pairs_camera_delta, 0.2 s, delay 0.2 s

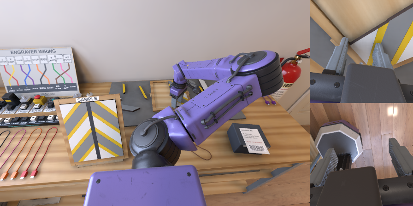R 348 577 54, 0 71 71, 7 70 -71, 94. L 124 -1 787, 1 71 71, 64 -54 54, 46. Base. Head 86 45. Camera 592, 0 -71 -71

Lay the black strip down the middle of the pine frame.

R: position x=+0 y=+0 z=+0 | L: position x=+8 y=-12 z=-15 rotation rx=+0.0 ry=-1.8 rz=-1.7
